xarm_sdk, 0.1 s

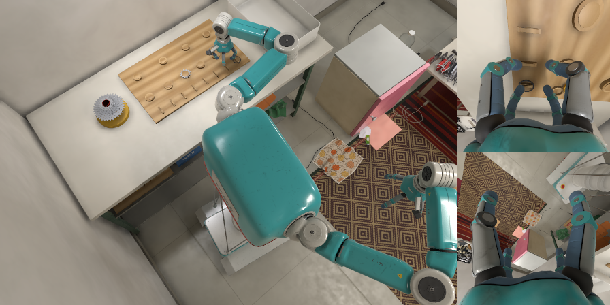R 376 -304 282, 0 0 -100, 0 100 0, 126, tips 0 -73 123, 72 0 123, 0 72 123, -72 0 123. L 212 614 77, 0 0 -100, -86 51 0, 53, tips 0 33 123, 33 0 123, 0 -33 123, -33 0 123. Base. Camera -237 -268 1332, 17 33 -93, 87 -49 -1
right.set_servo_cartesian([375.9, -304.5, 282.2, 179.9, 0.0, 179.9])
right.set_gripper_position(850)
right.move_thumb(0.0, -72.6, 123.2)
right.move_index(72.4, 0.0, 123.3)
right.move_middle(0.0, 72.4, 123.3)
right.move_ring(-72.4, 0.0, 123.3)
left.set_servo_cartesian([211.7, 613.7, 76.8, 179.9, -0.1, -120.9])
left.set_gripper_position(357)
left.move_thumb(0.0, 33.4, 122.8)
left.move_index(32.8, 0.0, 123.2)
left.move_middle(0.0, -33.0, 123.3)
left.move_ring(-33.1, 0.0, 123.3)
base.move(0.0, 0.0, 0.0)

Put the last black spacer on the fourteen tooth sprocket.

right.set_servo_cartesian([375.7, -304.4, 282.3, 179.9, -0.1, 179.9])
right.move_ring(-72.3, 0.0, 123.3)
left.set_servo_cartesian([256.3, 612.1, 71.1, 180.1, 0.0, -124.4])
left.set_gripper_position(358)
left.move_thumb(0.0, 33.6, 122.9)
left.move_index(33.0, 0.0, 123.2)
left.move_middle(0.0, -33.3, 123.4)
left.move_ring(-32.9, 0.0, 123.5)
